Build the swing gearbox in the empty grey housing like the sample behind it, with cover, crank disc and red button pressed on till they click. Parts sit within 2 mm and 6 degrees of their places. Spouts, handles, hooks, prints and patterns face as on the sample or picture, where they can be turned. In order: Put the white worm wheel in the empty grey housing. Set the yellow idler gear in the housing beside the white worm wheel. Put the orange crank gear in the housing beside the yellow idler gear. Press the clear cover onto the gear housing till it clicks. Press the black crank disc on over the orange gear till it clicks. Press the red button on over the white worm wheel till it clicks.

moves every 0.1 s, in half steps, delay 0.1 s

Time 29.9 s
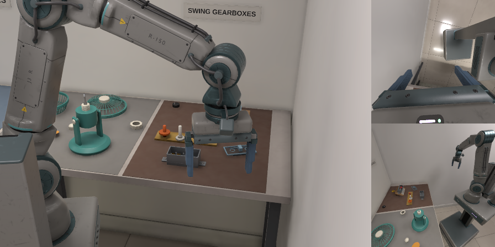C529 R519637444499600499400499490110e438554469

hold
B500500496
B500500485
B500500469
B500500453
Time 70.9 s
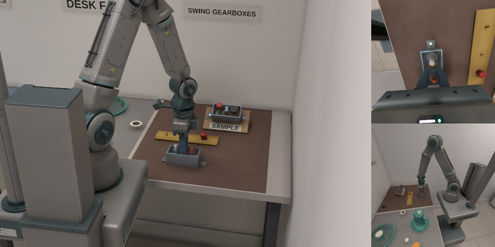C529 R502704573500600500521500598022e470566553

R500500500
hold
R500498500
hold
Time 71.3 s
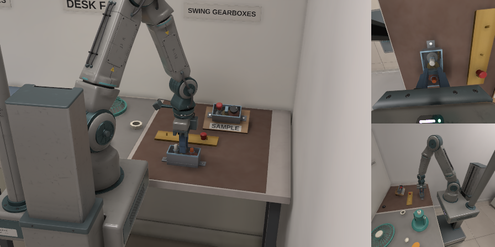C529 R502704573500600500521500598022e469566552

hold
hold
R500498500500500500520
hold
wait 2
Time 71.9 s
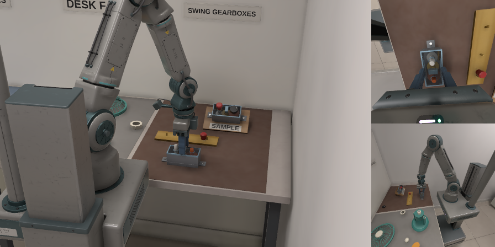C529 R502704573501600500521500598042e469565552

R500494500
R500486500
R500472511500496500500
R496462533500490500500
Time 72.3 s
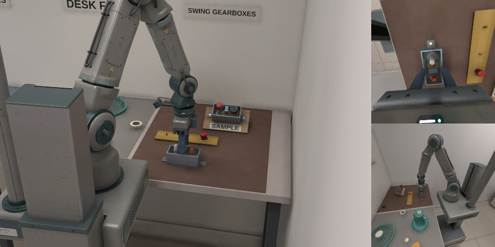C529 R502702573500600500521500598042e468565552

R495462562501482498500
R493470590500476496500
R491482606500468496500
R491488612500464496500
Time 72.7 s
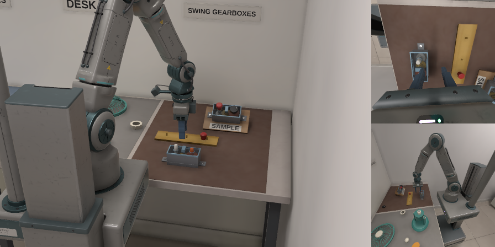C529 R502695587502600500507500600042e463563552

R491494608500462494500
R492496604502462494500
R491500602502462494500
R494500599502462494500
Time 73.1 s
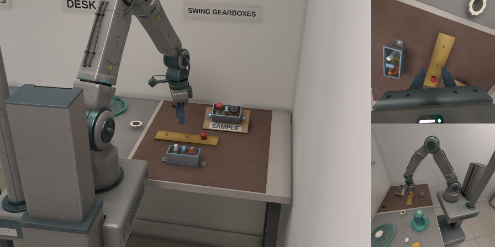C529 R500694609505600501480500598042e461567561

R493502596502460494500
R491504595502460494500
R492506593502462494500
R493506596504462495500
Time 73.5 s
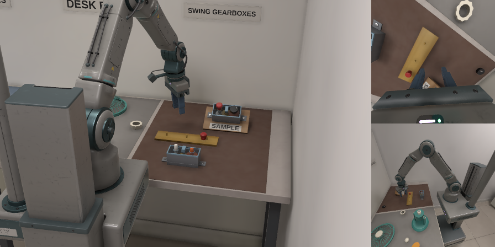C529 R499694628508600504454500589042e461574570

R493508596503462497500
R492510598503462497500
R491512602504462495500
R491514608506462496500e520556544
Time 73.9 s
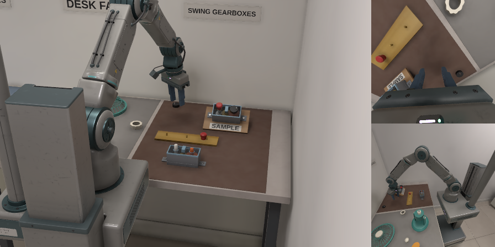C529 R497696648509599508432500574042e463582579

R491518608506462496500
R493524607505466498500
R492528593503472497500
R492530576503478497500
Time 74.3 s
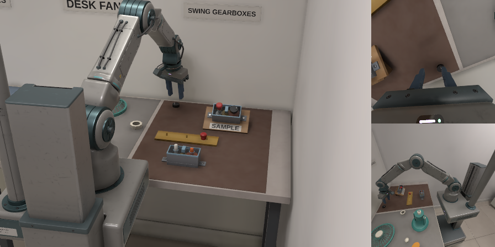C529 R496700670508599513416500554042e466595588

R495528552503486499500
R497524529503492499500
R500516511
R499508502502498501500
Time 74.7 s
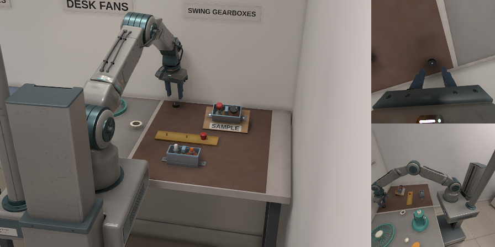C529 R495706679508599515411500546042e467607595

R500502500
hold
hold
hold
R503506499500498500500
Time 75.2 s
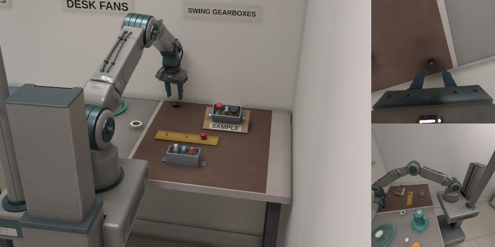C529 R495707679508598516411500546042e467608595

R503512497500496500500
R506524496500494500500
R505530498501494498500
R503534497
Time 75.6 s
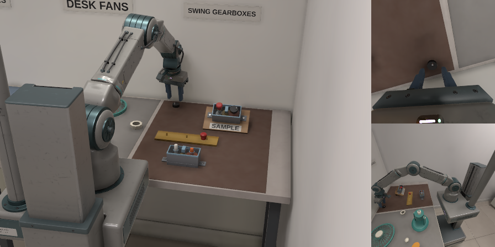C529 R495709679507598516410500544042e468609595

R500530500
R500522500
R502512501
R500504500
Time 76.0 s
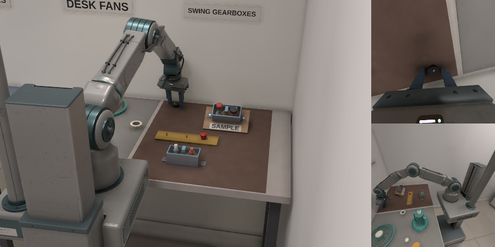C529 R496715679508598516409500542042e469612597

hold
hold
hold
hold
R500500500500500500460
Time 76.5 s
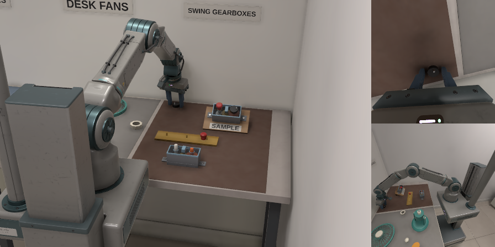C529 R496716679508598516409500542042e469612597

R500500500500500500460
R500500500500500500471
hold
R500494500
R500484500
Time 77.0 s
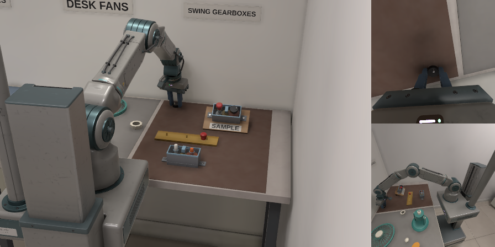C529 R496716679508598516409500542028e469612597

R502470490500494500500
R504456474500488500500
R507448447500476500500
R511452421500464500500
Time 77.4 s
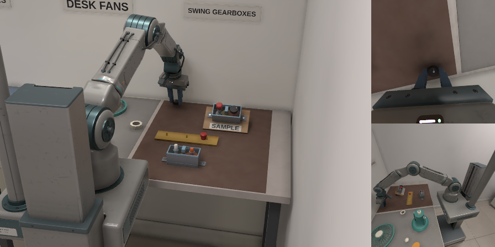C529 R496710677507598517408500539028e469607594

R513460400498454499500
R514468392498448499500
R514472392498442499500
R515476390498438499500
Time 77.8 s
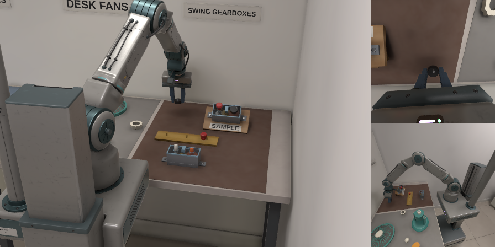C529 R498702658502598518400501510028e476591581

R515480388498434499500
R513482387499432502500
R513484387499430502500
R516486386498430499500
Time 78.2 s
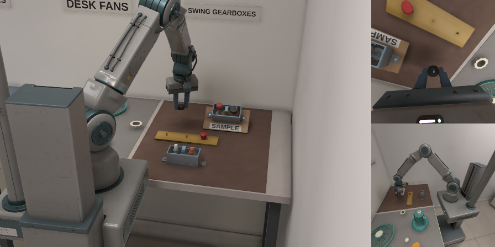C529 R501697636494598517406501465028e486580563

R514488385498430499500
R514490385498430499500
R516492386500432500500
R517494384500434500500e527490414
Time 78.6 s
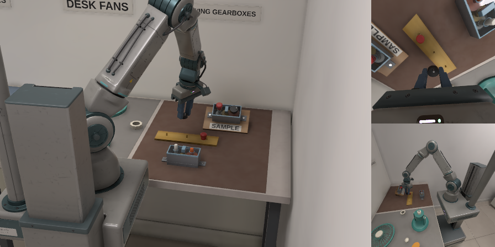C529 R503695613487598512434500425028e494575545

R514498385498438499500e522492416
R516500386498442499500e513492421
R515506394497450501500
R513510404499460502500
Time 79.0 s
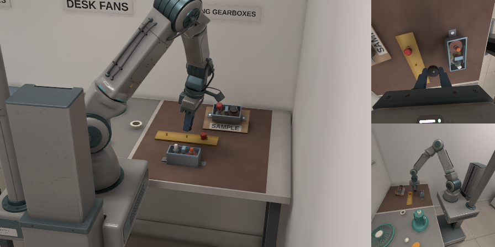C529 R506694590483598505472500404028e498573528

R510516424500470500500
R507520447500478500500
R505520470498486499500
R503516486
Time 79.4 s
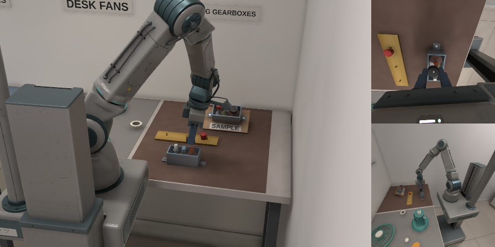C529 R508697574482598502495501400028e499573518

R500508494500498500500
hold
hold
hold
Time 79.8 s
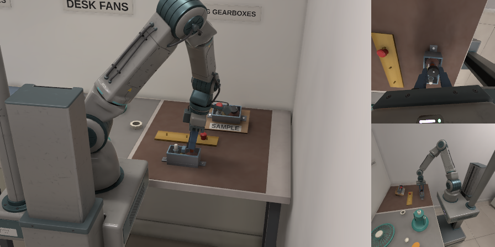C529 R508699572482598501498500400028e500573518

hold
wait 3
R501506503
R503512503500498500500
R503514503
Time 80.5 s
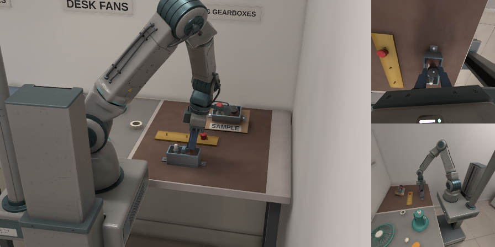C529 R509699572482598501498500400028e500574518

R502512501
R500512500
R498512499
R498512499
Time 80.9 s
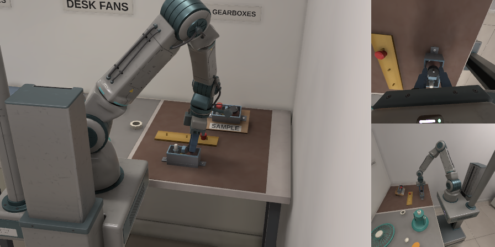C529 R509702572482598501499500400028e502575519

R498514499
R498520499
R497522501
R497526501
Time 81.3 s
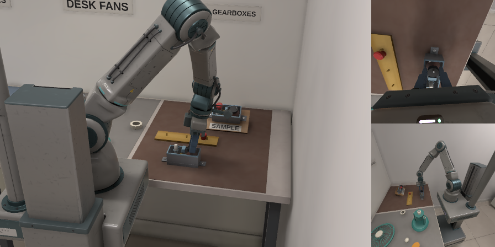C529 R509703572482598500499500400028e503576520

R497530501
hold
hold
hold
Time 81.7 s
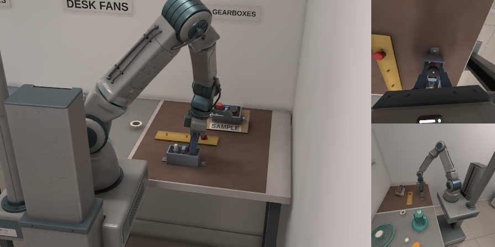C529 R509703572482598501499500400029e503576520

R498512499
R498498499
R498490499
R498482499
R500484500
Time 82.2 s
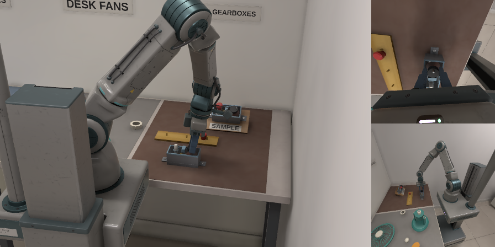C529 R509702572482598500499500400028e502576520

hold
R499496502
hold
hold
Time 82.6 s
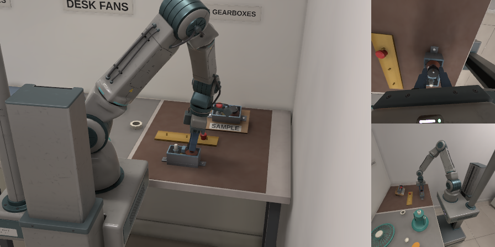C529 R509701572482598500499500400028e502575519

R500504500
R500512500
R500514500
R500512500
hold
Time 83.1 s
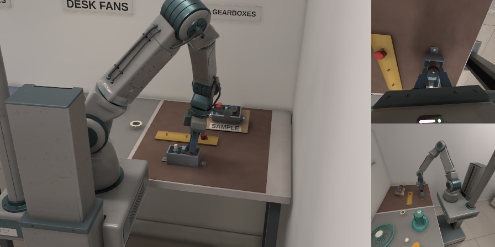C529 R509702572482598500499500400028e503576520

hold
hold
R500500500500500500510
hold
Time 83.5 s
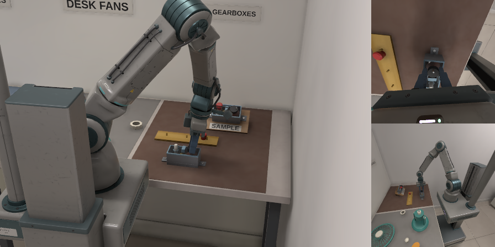C529 R509703572482598500499500400028e503576520

hold
hold
R500496500
R500488500
R502474507
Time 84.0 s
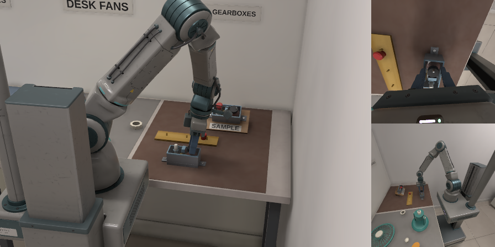C529 R509703572482598500499500400038e503576520

R504462517499502497500
R511464538500506496500
R520478570499510491500
R527496592500514489500
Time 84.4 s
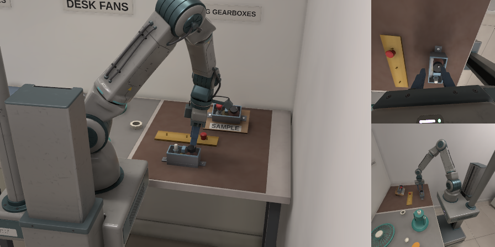C529 R511696577484599501496500400038e500573520

R530510601499516485500
R529516597499516485500
R528520590499514485500
R524524578498512489500
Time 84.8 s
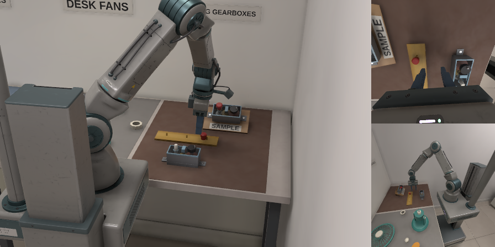C529 R517698597494600501485500401038e500577535

R519526561499510491500
R512524541500506494500
R508518523
R503512510
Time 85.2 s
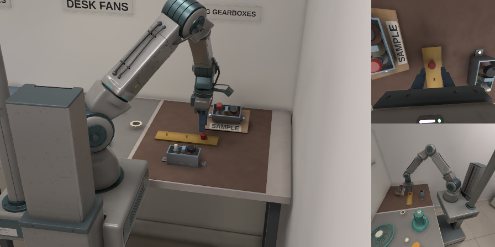C529 R520703608499600500480500402038e501583547

hold
R500502500
hold
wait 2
R501510498
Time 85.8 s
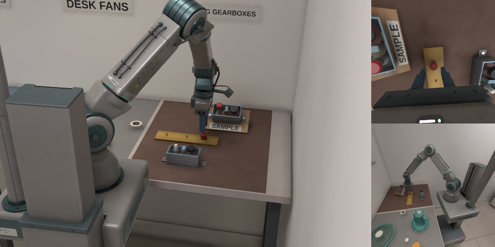C529 R521704609500600500480500402038e502584548

R503520497
R503532499
R502534501
R500530500
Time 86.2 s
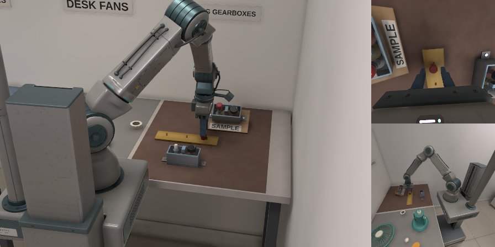C529 R521709608500600500480500402038e503586549

R501520498499502497500
R500508500
R498502499500500500500
R500500500
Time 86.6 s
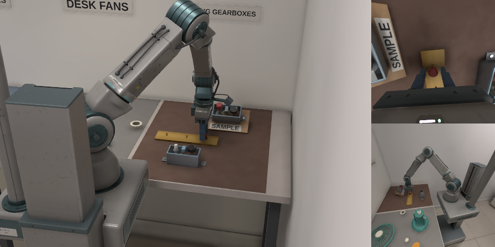C529 R521712608501600500479500402038e504588552

hold
hold
R500500500
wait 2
R500500500500500500461
hold
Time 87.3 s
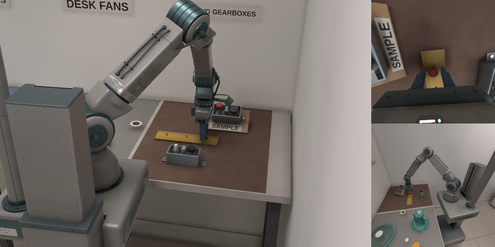C529 R521712608500600500479500402038e504588551

hold
hold
R500494500
R500484500
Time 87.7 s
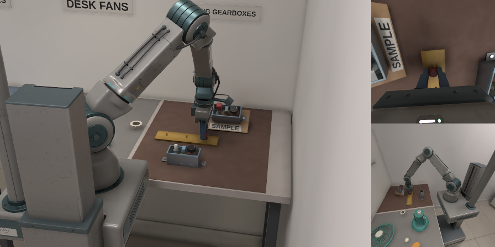C529 R521712608500600500479500402022e504588551

R493468491
R482452474
R465446452
R450448429
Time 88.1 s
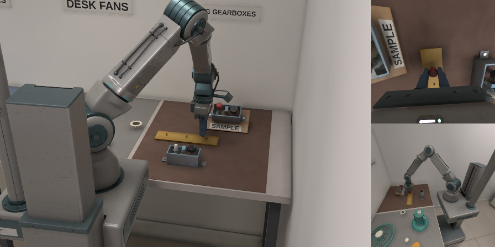C529 R520707606500600500479500402022e501584548

R439454414e451434438
R435460408e445436438
R436470409e442444444
R442480418e445454453
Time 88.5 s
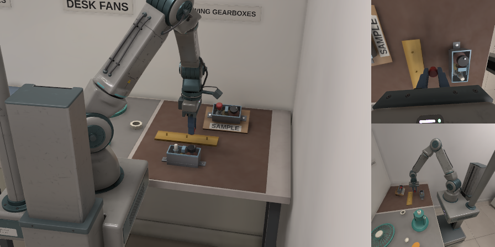C529 R508697591501600500479501402022e491570536

R451490432e455468466
R464500450e469480480
R476508467e486492492
R489510483e498498499
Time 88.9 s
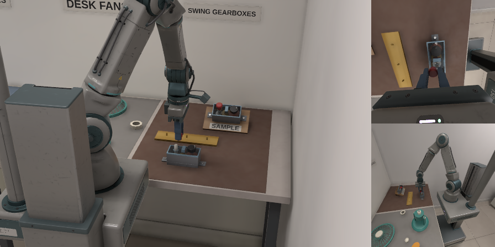C529 R498694577500600500479500402022e482563529

R496508494e503502503
Re503502503
hold
hold
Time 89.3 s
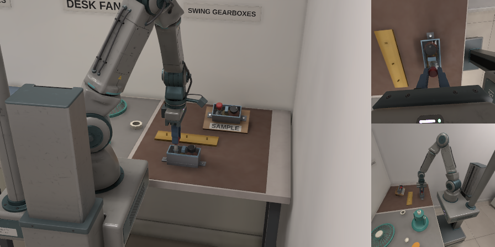C529 R496696574500600500479500402022e481563529

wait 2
R499504502
R499510504
R499512504
R500512500
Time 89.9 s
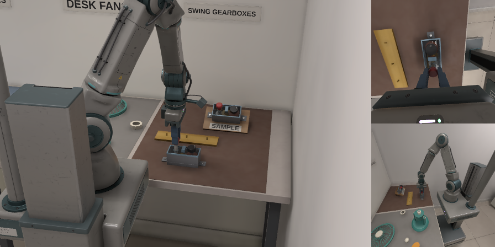C529 R496697575500600500479500402022e482563530

R500510500
R500512500
R502512501
R500514500
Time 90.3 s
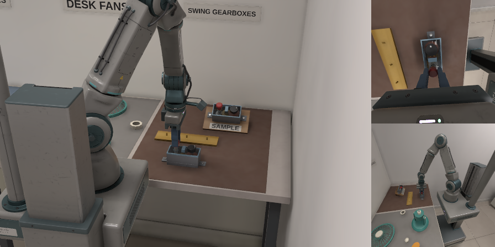C529 R496699575500600500479500402022e484564532

R500516500
R500520500
R500524500
R500528500
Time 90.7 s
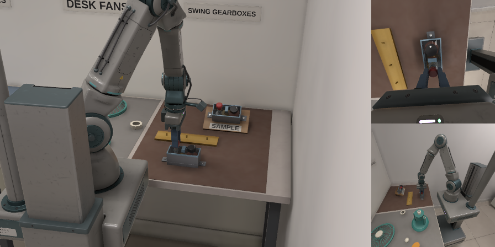C529 R496699575500600500479500402022e484564533

hold
hold
R500518500
R500506500
R500500500
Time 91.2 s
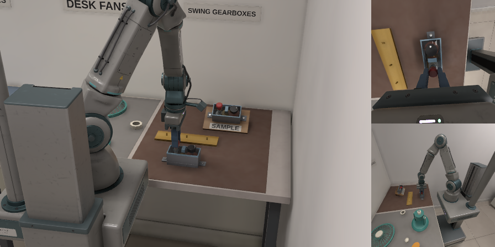C529 R496700575500600500479500402022e484564532

R500494500
R500492500
R500492500
hold
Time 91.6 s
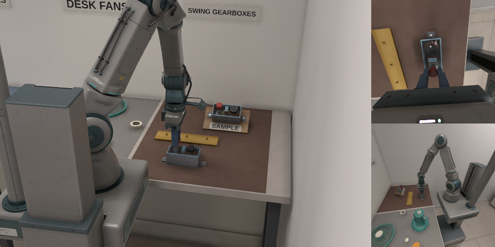C529 R496699575500600500479500402022e483564532

hold
hold
R500502500
R500504500
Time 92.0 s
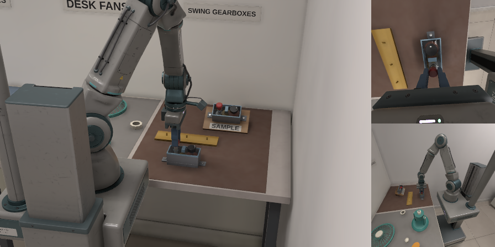C529 R496699575500600500479500402022e483564531

R500506500
R500506500
hold
hold
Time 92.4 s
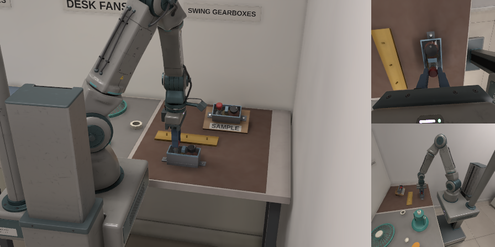C529 R496699575500600500479500402022e484564532

R500502500500500500523
hold
hold
hold
R500498500
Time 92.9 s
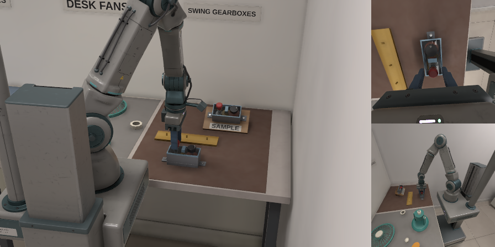C529 R496700575500600500479500402045e484565532

R500492500
R500484500
R503468499
R507454498
